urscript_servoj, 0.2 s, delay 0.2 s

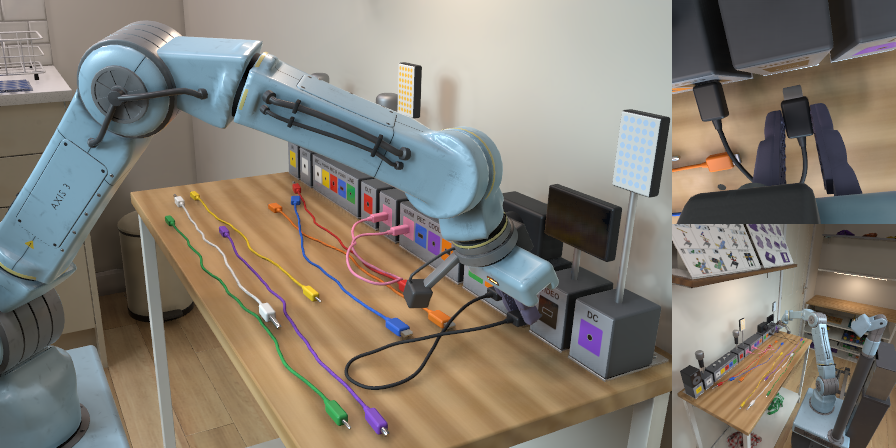R joints 51 33 18 81 -2 51 -58, 586 -364 857, 50 -1 -87, -1 -100 0, 19. Torso joints 280. Base. Camera 90 -912 1211, 42 84 -34, 90 -44 -1
servoj([0.8945, 0.5799, 0.3127, 1.4093, -0.0320, 0.8877, -1.0042])
rq_move(186)
set_torso([0.280])
set_base([0.000, 0.000, 0.0000])

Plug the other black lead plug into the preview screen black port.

servoj([0.8829, 0.5874, 0.3073, 1.4032, -0.0345, 0.8802, -0.9925])
rq_move(255)
set_base([0.000, 0.000, 0.0003])
